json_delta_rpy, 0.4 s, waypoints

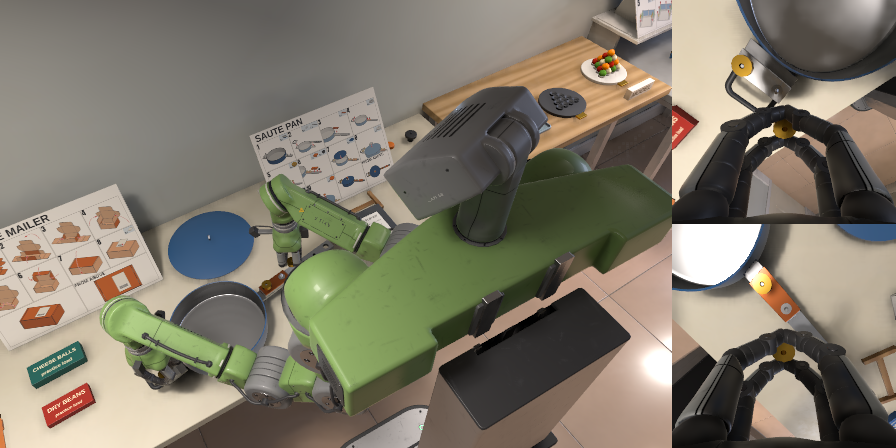R 502 113 950, 0 0 -100, 88 -47 0, 0, tips 19 -3 146, 18 3 146, -18 3 146, -18 -3 146. L 376 500 930, 0 0 -100, -62 -79 0, 0, tips 19 3 146, 18 -3 145, -18 -3 144, -18 3 145. Base. Camera -262 354 2041, 57 -28 -77, -48 -88 -3

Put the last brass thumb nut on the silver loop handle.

{"right": {"position": {"x": -0.4, "y": 9.5, "z": -28.2}, "rotation": {"roll": -0.1, "pitch": 0.0, "yaw": 0.0}, "thumb": {"thumb_x": -1.0, "thumb_y": 3.3, "thumb_z": -1.5}, "index": {"index_x": 0.0, "index_y": -6.5, "index_z": -3.0}, "middle": {"middle_x": 0.0, "middle_y": -6.3, "middle_z": -3.1}, "ring": {"ring_x": 0.0, "ring_y": 6.5, "ring_z": -3.1}}, "left": {"position": {"x": 0.1, "y": 9.2, "z": -15.0}, "thumb": {"thumb_x": -1.0, "thumb_y": -6.5, "thumb_z": -3.0}, "index": {"index_x": 0.0, "index_y": 7.7, "index_z": -3.7}, "middle": {"middle_x": 0.0, "middle_y": 7.7, "middle_z": -3.7}, "ring": {"ring_x": 0.0, "ring_y": -9.4, "ring_z": -4.0}}, "base": {"forward": 0.0, "left": -0.2, "turn_left": 0.0}}
